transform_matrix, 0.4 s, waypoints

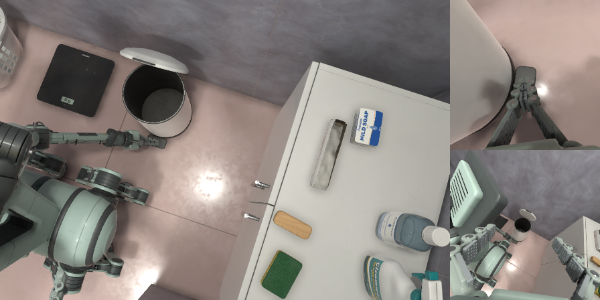R 337 28 1076, -24 78 -58, 94 33 5, 116. L 229 404 35, 56 24 -79, 31 -95 -6, 0. Camera 617 254 1727, -4 13 -99, 95 32 1
right matrix: -0.232 0.943 -0.239 0.337 0.532 0.329 0.780 0.028 0.814 0.054 -0.578 1.076; gripper: 0.116
left matrix: 0.764 0.314 0.564 0.229 0.213 -0.947 0.239 0.404 0.609 -0.063 -0.791 0.035; gripper: 0.000

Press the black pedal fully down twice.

right matrix: -0.232 0.943 -0.239 0.338 0.533 0.329 0.779 0.030 0.814 0.053 -0.579 1.084
left matrix: 0.769 0.303 0.562 0.229 0.213 -0.952 0.222 0.403 0.602 -0.051 -0.797 0.037
